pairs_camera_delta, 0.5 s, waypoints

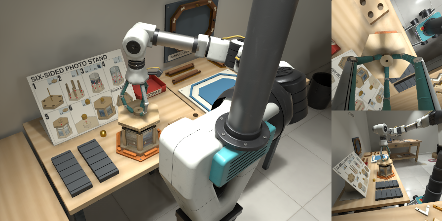R -107 -1 1178, -3 77 63, -44 56 -70, 34, tips 0 -24 199, 20 12 199, -20 12 199. Camera 937, 3 -76 -64

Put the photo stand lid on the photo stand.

position x=+0 y=+13 z=+9 rotation rx=+0.0 ry=+0.1 rz=+0.1 grip=-15 thumb thumb_x=+0 thumb_y=+14 thumb_z=-4 index index_x=-21 index_y=-11 index_z=-7 middle middle_x=+20 middle_y=-11 middle_z=-7
